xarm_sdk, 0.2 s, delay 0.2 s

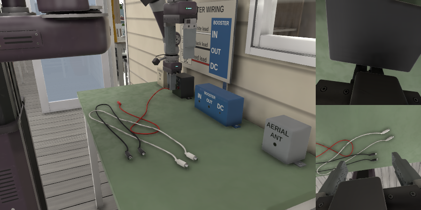R 323 -132 1045, 0 0 -100, 0 -100 0, 94. L 507 290 810, -1 0 -100, 0 -100 0, 11. Base. Camera 5 -737 1145, 36 86 -35, 92 -39 -2
right.set_servo_cartesian([323.2, -132.1, 1045.1, 180.0, 0.1, 0.0])
right.set_gripper_position(850)
left.set_servo_cartesian([506.8, 289.6, 809.7, -179.9, 0.4, -0.1])
left.set_gripper_position(96)
base.move(0.0, 0.0, 0.0)

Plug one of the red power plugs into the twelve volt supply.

right.set_servo_cartesian([323.6, -131.9, 1045.1, 180.0, 0.1, 0.0])
left.set_servo_cartesian([519.8, 289.3, 810.2, -179.9, -0.3, -0.2])
left.set_gripper_position(0)
base.move(0.2, 0.0, 0.0)
